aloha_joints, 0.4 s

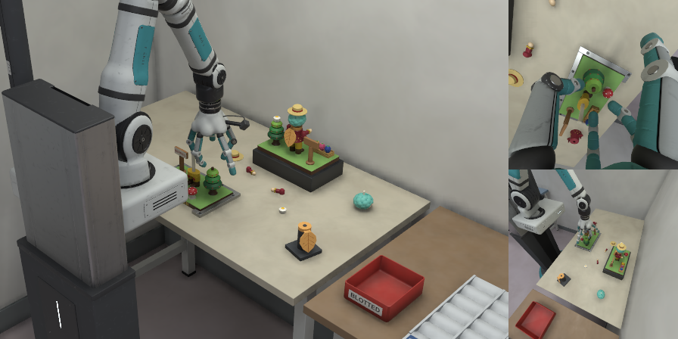R joints -12 14 135 0 31 -139, 419 77 133, 0 0 -100, -88 48 0, 53, tips 0 -35 146, 99 -32 139, 20 27 146, -20 27 146, -100 -33 139. Torso joints 710. Base. Camera -848 -1222 1176, 64 57 -51, 67 -74 2
[-0.212, 0.241, 2.354, -0.005, 0.543, -2.423, 0.33, 0.000, -0.035, 0.146, 0.099, -0.032, 0.139, 0.020, 0.027, 0.146, -0.020, 0.027, 0.146, -0.100, -0.033, 0.139, 0.710, 0.000, 0.000, 0.000]

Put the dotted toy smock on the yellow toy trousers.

[-0.320, 0.162, 2.329, 0.003, 0.651, -1.861, 0.41, 0.000, -0.041, 0.146, 0.112, -0.036, 0.130, 0.024, 0.033, 0.146, -0.023, 0.033, 0.146, -0.112, -0.036, 0.130, 0.710, 0.000, 0.000, 0.000]
